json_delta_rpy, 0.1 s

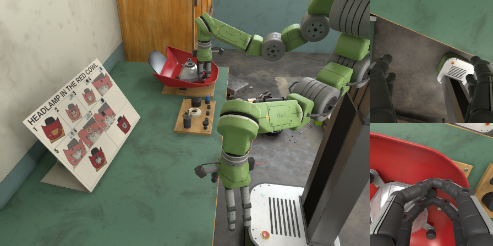R 516 -257 58, 1 0 -100, -27 96 0, 0, tips 18 -2 145, 18 6 146, -18 6 146, -18 -3 145. L 363 507 125, 0 0 -100, 36 -93 0, 126, tips 18 74 147, 18 -74 147, -18 -74 147, -18 74 147. Base. Camera 386 979 730, 14 -78 -61, -99 -17 -2

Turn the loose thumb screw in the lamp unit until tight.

{"right": {"position": {"x": -0.7, "y": -0.4, "z": 0.1}, "rotation": {"roll": -0.4, "pitch": 0.2, "yaw": -12.4}}}
